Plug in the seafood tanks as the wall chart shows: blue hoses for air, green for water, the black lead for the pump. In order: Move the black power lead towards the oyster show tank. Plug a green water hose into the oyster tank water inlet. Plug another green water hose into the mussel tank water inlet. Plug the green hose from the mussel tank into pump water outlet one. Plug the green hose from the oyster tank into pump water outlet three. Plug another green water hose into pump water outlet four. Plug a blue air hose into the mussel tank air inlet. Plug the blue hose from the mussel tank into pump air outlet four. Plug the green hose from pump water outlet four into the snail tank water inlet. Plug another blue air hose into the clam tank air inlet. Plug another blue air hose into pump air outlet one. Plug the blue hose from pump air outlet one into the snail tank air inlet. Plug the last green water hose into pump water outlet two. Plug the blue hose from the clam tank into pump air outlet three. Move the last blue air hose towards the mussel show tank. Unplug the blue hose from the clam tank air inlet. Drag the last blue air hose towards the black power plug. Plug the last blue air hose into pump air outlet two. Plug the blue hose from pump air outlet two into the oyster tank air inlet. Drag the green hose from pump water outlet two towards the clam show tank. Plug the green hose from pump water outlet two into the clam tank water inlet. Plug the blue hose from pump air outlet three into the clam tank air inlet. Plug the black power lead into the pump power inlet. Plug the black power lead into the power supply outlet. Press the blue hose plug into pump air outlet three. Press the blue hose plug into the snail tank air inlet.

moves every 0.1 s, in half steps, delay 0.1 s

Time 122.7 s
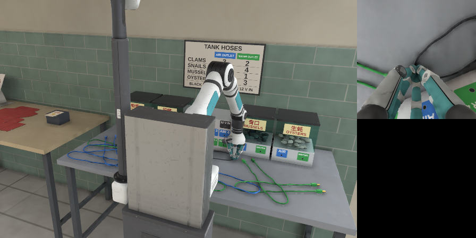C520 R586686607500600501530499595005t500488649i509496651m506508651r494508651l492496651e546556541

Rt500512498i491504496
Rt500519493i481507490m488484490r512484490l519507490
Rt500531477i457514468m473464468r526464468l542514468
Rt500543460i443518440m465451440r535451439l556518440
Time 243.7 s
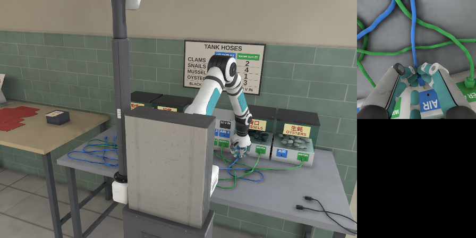C520 R592682603507598520507479598012t500490645i513498645m513512643r489508646l495498642e546549532

hold
hold
hold
R498498499
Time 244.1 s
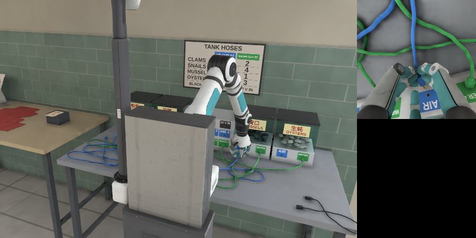C520 R592683603507598520507479598012t500490645i513498645m513512643r489508646l495498642e546549532

hold
hold
hold
R504494517499504502500
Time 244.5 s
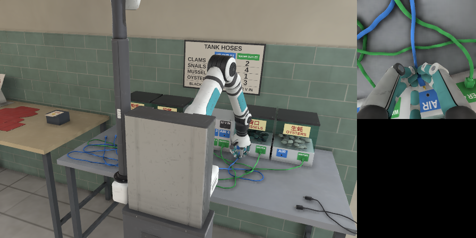C520 R592683603507598520507479598012t500490645i513498645m513512643r489508646l495499642e545549532

R510488535499508502500
R510492535
R508500522500504500500
R507502514
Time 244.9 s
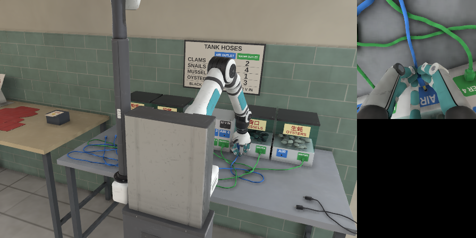C520 R594681609507598519511480597012t500490645i513498645m513512643r488508646l495499642e546551535

R504500511
R502490507504500498500
R502484501507500498500
R502478501511500496500
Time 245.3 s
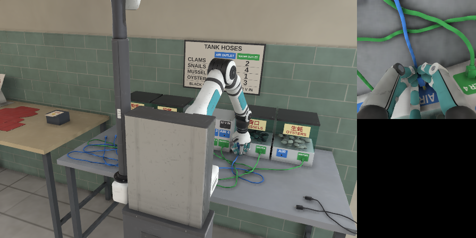C520 R594681611508598520512480597012t500490645i513498645m513512643r489507646l495498642e546552536

R503476503515500494500
R502482504515500494500
R503490505512500495500t500513492
R505496504508500496500i480505488m491494495
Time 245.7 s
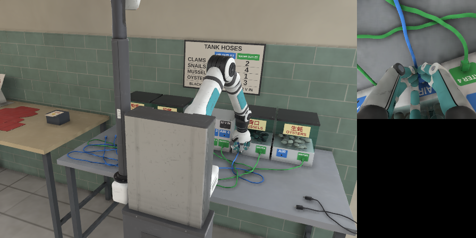C520 R594678611510596528511471595009t500490645i513498645m512509641r489508646l496499641e545549533

Ri479505487m491494494r517484485
hold
Rm490494494
R503494503504500498500
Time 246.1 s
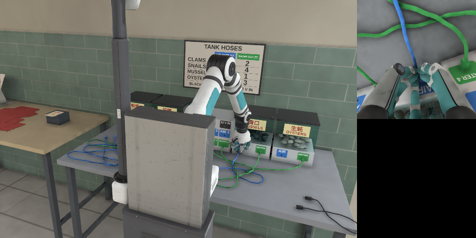C520 R595678612511595530510468594009t500489645i513497646m512509641r489508646l496499641e545548533

R503494503511500496500
R503492503519500493500t500511493i483504489m493497496r515487488l507503495
R505490507516500493500t500507497i488502494m496502500r511492493l502501499
R505490512509500495500t500503498i493501497m499506502r508496496l497499502
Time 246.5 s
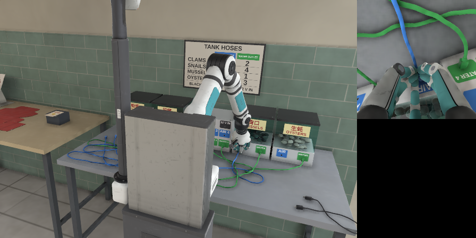C520 R595678612514591538509461591009t500489645i513497646m512508642r489507646l497499641e544547531

R507492519t500504498
R509494523505500497500t500506497i491503495m497506502r508496496l497500502
R512496526t500508496i489504494m496506501r509495495l498501501
R514496524504502498500t500510495i488506493m494506501r510494494l500502500
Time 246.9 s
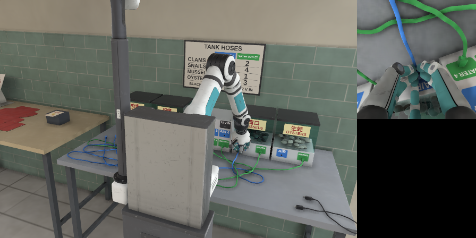C520 R595677613515591540508459591012t500486647i515493647m514506641r489506646l497497641e544547531

R512494523i486507492m493505501r511494494l500503500
Rt500512494i485507491m492504500r511493493l501503499
Ri484508490r512492492l503504498
Rt500513493i483508490m491503499r513491492
Rt500514493i482509489m490502499r513491491l505505497
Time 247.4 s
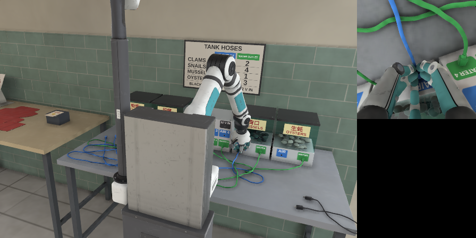C520 R595677614515591540509459591012t500485647i515492647m515505641r490505645l498496641e545548532

R509498521t500515492i481509488m490501498r514490490l506505496
R509500521t500516491i480510487m489500497r515489489l507506495
R509502521t500515492i482509488m490502498r513491490l505505496
R509504521t500510495i488507493m494507501r510496495l499503500
R508504522t500509496i489506494m495508502r509497496l497503501
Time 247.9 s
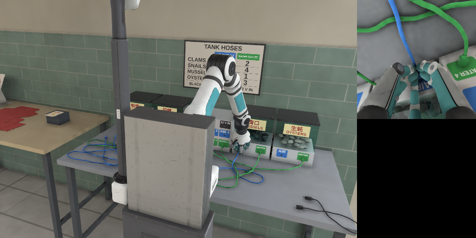C520 R595678614515591540509459591011t500485647i515492647m515504641r490505645l498496641e545548532

R505506522t500510495i488507493m494507502r509496495l499503501
R508506522t500511494i487507492r510495494l500504500
Rt500512494i485508492m493505501r511494494l501504500
R509506521i484508491m492504501r512493493l502504499
Rt500513493i483509490m491503500r512492492l503505498
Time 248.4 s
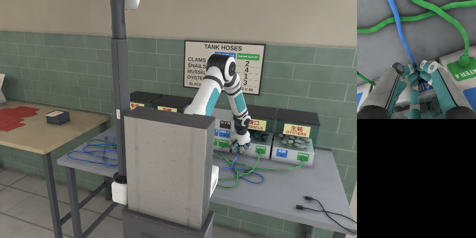C520 R595678614515590540509458591012t500485647i515492648m515505640r490505645l498496640e545548532

Rt500514492i482509489m491503499r513491491l504505497
Rt500515492i481509488m490502498r514490490l505505496
Rt500516491i480510487m489501497r514490489l506506496
R508502522t500517491i479510486m489500497r515489489l507506495
R508498522t500517490i478510485m488499496r516488487l508506494
R510494522t500518489i477511484m487498495r516487486l509507493
R510490522i476511484
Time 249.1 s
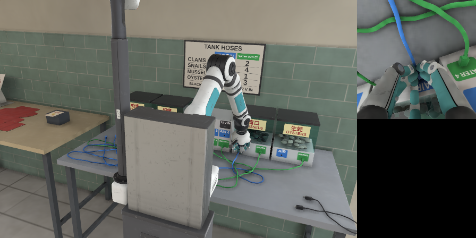C520 R595678614515591540509459591011t500486647i515492647m515504640r490504645l498496640e545548532

R508486522
R505486522
R508486522t500516491i479510486m489501497r515489489l507506495
Rt500512494i485508491m499505503r511494494l502504499
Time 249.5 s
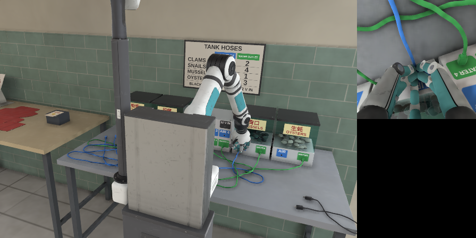C520 R595677614515591539509459591006t500486647i515492647m507505638r490504645l498496640e544548532

Rt500508496i491506494m504509505r508499497l496503502
Ri490507494l496503502
hold
R507492516m501502501
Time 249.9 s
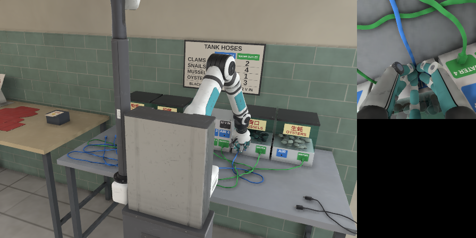C520 R595676615515591540509459591013t500482649i514495646m509513643r490503645l498493641e544547532

Ri493503496r505498498l497502502
R504494508t500506496i498501498m502503501r502503499l491501503
R501496498t500494498i510497500m507509503r494514502l480497506
R500496494t500486498i519494501m509513503r489521502l472494506
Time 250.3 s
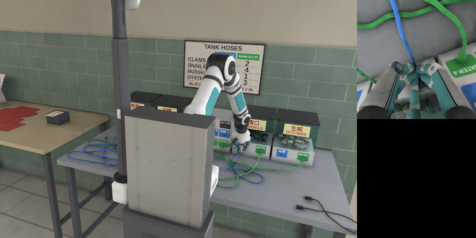C520 R595676615515590540509458590016t500481648i513496645m511515644r490505644l497492641e544547532

R498496493t500485499i519494502m508511503r489521502l472494506
R496494486t500487499m505507501r491518502l483499502
R496490483t500491499r492518502l492501500
R496484483496500502500t500499500m501501500r494517503l497502500
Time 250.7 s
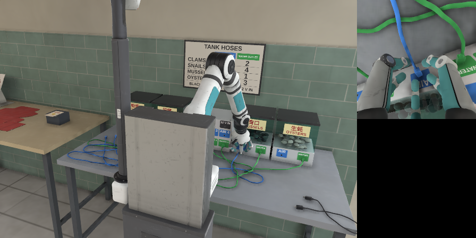C520 R594676613516590541509457590048t500465646i531490647m519527647r482521645l469488647e543546530

R493480484492498504500r496513502
R491468482486498504500t500503500r498505501
R488460480481500507500t500502500r500501500
R489460483482502506500r502495500
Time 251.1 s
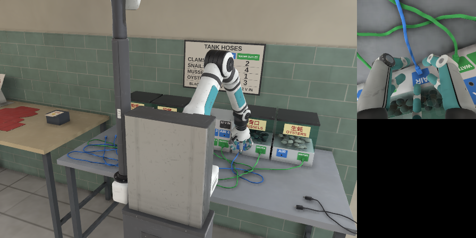C520 R593670609513593534509464593057t500465646i532489647m520527647r477534647l467489647e541543527

R492468488486500504500r502494500
R495482493492500504500
hold
R498498499
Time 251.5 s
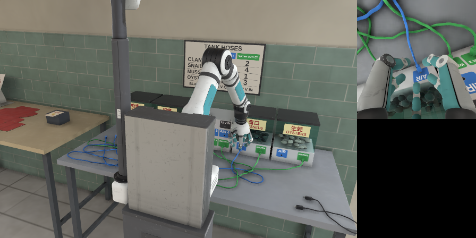C520 R591665607510596526511473596053t500466646i532489647m520527647r479529647l467489647e539541525

Rr501499500
hold
hold
R506510502504498498500t500503500i496501500m498497500r502497500l503501500
R511524509511498496500t500505500i495502500m497496500r503496500l505502500
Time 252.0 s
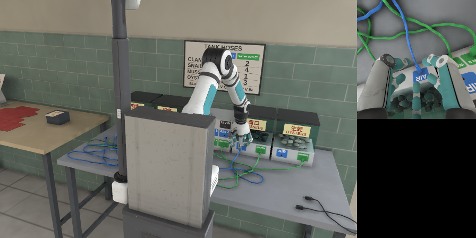C520 R591665607510596526511473596052t500466646i532489647m520527647r480528647l467489647e539541525

R515540513516496493500t500501500i497501499m499498499r502497499l502501499
R518546515518496491500t500506498i490503496m494492496r506491496l510503496
R515544513516498493500t500501500i498501500m500499500r501499500l501500500
R511534509512498495500t500506498i492503497m495494498r505494497l507502498
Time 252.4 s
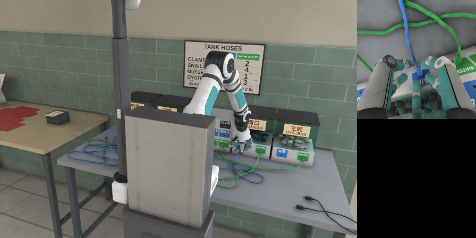C520 R594674611514592537507462592038t500472646i525492645m516522645r485521645l474492645e542544529

R506524505t500499501i503499502m502503502r498503502l497499502
R503516503
Ri505498502m502503502l497499502
R500500500501500498500m501501501
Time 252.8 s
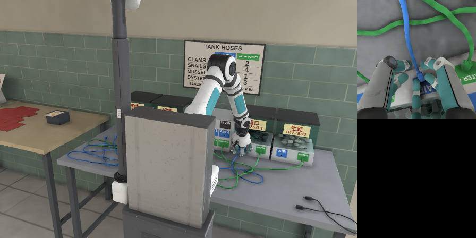C520 R596679612515590541505458591039t500472646i526492647m517523646r485521646l473491646e545548531

Rr498504501
Rt500501500i498501500m499499500r500501501l502501500
Rt500505500i494502500m497496500r502498501l505502500
Rt500508500i491503500m495493500r504495501l508503500
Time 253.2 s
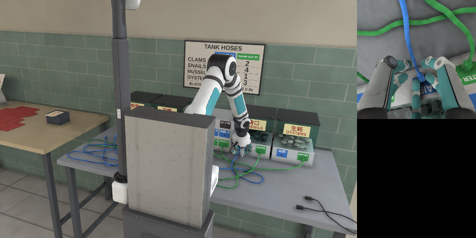C520 R596679612516590541505458590039t500472646i527491647m517523647r485520646l473492647e545548531

Rt500510501i489503500m494491500r506493501l510503500
Rt500511500i489504499m500500499r507491499l511503499
Rt500505500i494502499r505495499l506502499
Rt500505499i495502499r506494498l506502499
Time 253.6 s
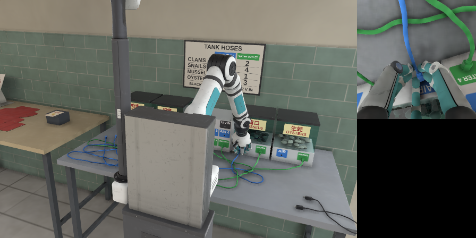C520 R596679613516590541505458590023t500484647i516495647m515519647r488514648l484495647e545548531

Rt500504498i493502496m493493497r506494496l505502497
Rt500509495i486504492m488485493r511488491l512504493
Rt500511494i483505490m487483491r513486489l513504491
Rt500508496i486504492m490487493r512490492l508503495
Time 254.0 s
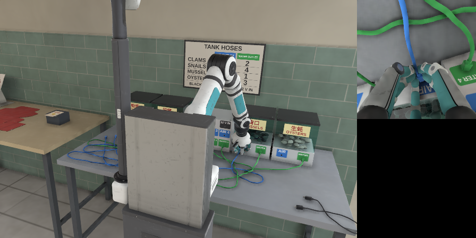C520 R596679613516590541505458591017t500487646i514496646m513517646r488511647l490497644e545548531

Rt500508495i485503491m489489492r513490491l508503495
hold
hold
R500494503503500500500l508502495
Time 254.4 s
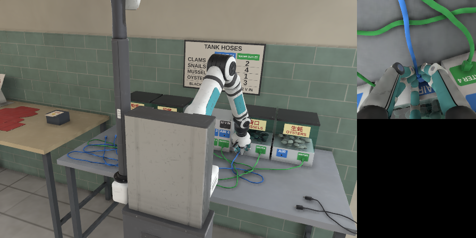C520 R596680612516590541505458591013t500489644i512498645m513512645r488509646l493498643e545548531

R499492507t500508495i484503491m488489492r514489490l509503494
R502492510503500500500t500510494i482504489m487488490r515487488l511504493
R505494512t500511493i480505487m486487489r516486487l512505491
R507496516t500512492m485486488r517486486l513505490
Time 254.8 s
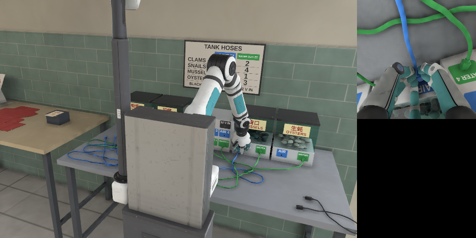C520 R595679613515589542505457590012t500489644i512497645m513511645r488507645l493497642e545548531

R507496519t500512493l513506491
R510494522
R509494523
hold
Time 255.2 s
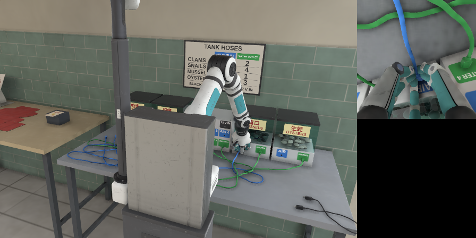C520 R596679615515590542505457590011t500488645i512496645m513509644r488505645l493495642e545549532

R508492515t500514492
hold
hold
R505494507t500511493i483507488m489491491r512490489l510506492
R501496498503500497500t500498497i497502495m497501497r503502496l496502499
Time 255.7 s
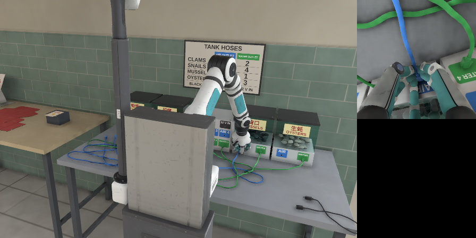C520 R596679615515590542505457590011t500487645i512495645m513508644r488505645l493495642e546549533

R500496497t500484501i514496501m506513502r493515501l480496504
R500494494t500479502i520494502m508517503r490519502l475494505
R497492487t500481502i520494502m508518503r489521503
R496488483t500492501i511497501m504510501r490522503
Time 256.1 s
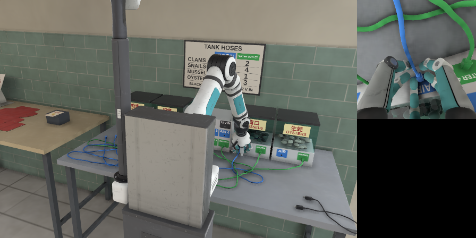C520 R595679614516589542505456590037t500470646i526491646m518521646r483513644l475491646e545548532

R494484485496498502500m501504500r492520503
R493478486491498505500r495518502
R492466485484500507500r498515502
R490458484478500508500r500512502
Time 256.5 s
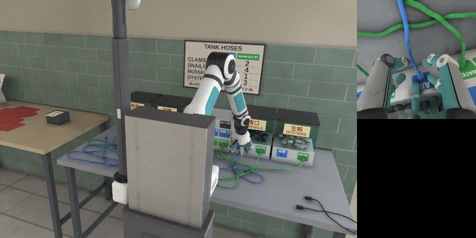C520 R594676611514591539506460592056t500466647i532489646m520528646r477531646l468489647e544545530

R490460484479500506500r501504501
R492468488485500506500r503495500
R494482492492500504500r503490500
R498492496r503491499
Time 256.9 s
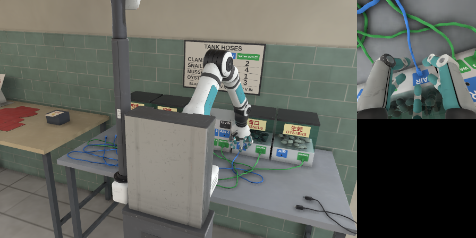C520 R592668608510596527507472596058t500466647i533489646m520528646r478536647l468489647e541543527

Rr502494499
R501498498
hold
Rr500499500
R492500494498494499500
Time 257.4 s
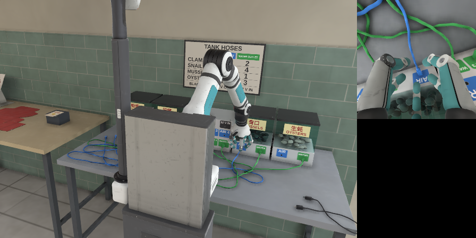C520 R592668608510596526507473596053t500466647i533489646m520528646r480528646l468489647e541543527

R480500486497482495500
R462502476494464492500
R440504463488442490500
R425504453483428486500
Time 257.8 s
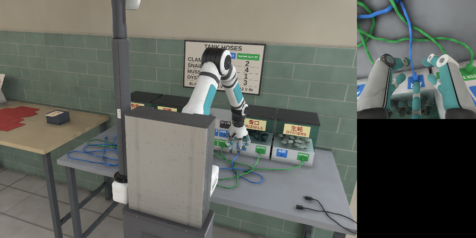C520 R586669604509597524487477596052t500466647i533489646m520528646r480528646l468489647e538541526

R416506448482420487500
R414506447482416490500
R414508447482414490500
R414508447482414493500
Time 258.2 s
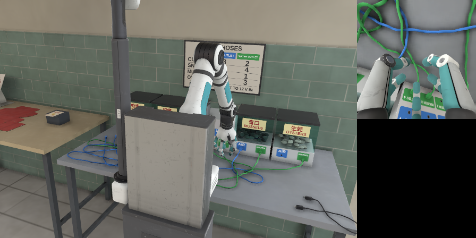C520 R567670593506599516431493572052t500466647i533489646m520528646r480528646l468489647e531536521

R414506447483414496500
R414508447484414497500
R414510447486414498500
R417512449487418500500
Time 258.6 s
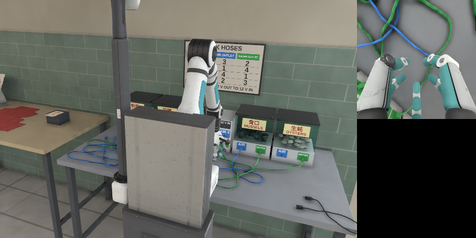C520 R548673581503600506401502515052t500466647i533489646m520528646r480528646l468489647e523532517

R422516450490422502500
R437514457493434502500
R456510471496452502500
R476506482499472502500
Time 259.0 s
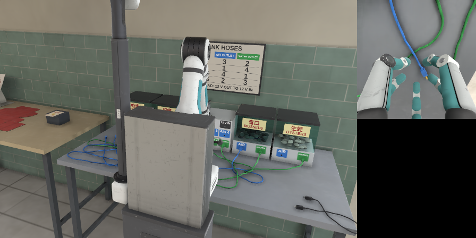C520 R532676572501600500408501462052t500466647i533489646m520528646r480528646l468489647e518531514

R491502492
hold
hold
R503498497
R501506498t500504500i497501500m498498500r502498500l504501500
